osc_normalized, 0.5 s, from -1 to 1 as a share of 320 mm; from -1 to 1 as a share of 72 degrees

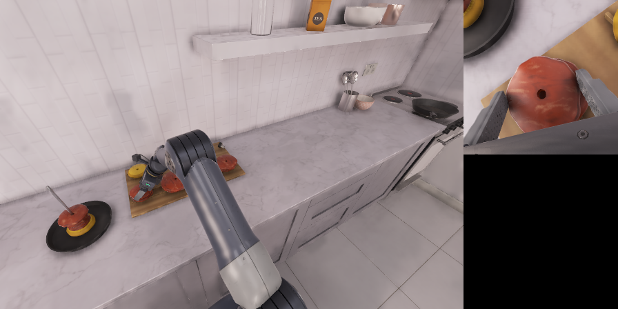R 684 214 60, 22 60 -77, 94 -35 -1, 81. Base. Camera 18 115 701, 69 -36 -63, -46 -89 0

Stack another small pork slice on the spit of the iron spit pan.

[0.001, 0.000, 0.062, 0.000, 0.000, 0.000, -0.46, 0.000, 0.000, 0.000]
